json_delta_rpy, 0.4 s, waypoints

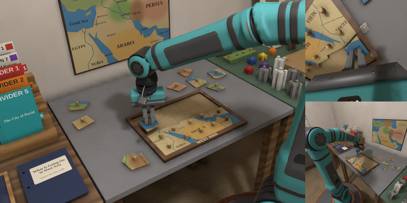R 346 371 46, 0 0 -100, 1 100 0, 10. Camera -534 419 702, 83 -6 -55, -11 -99 -6

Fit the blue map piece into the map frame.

{"arm": {"position": {"x": -1.7, "y": 2.0, "z": -5.7}, "rotation": {"roll": -0.1, "pitch": 0.1, "yaw": 0.5}, "grip": 0.00}}
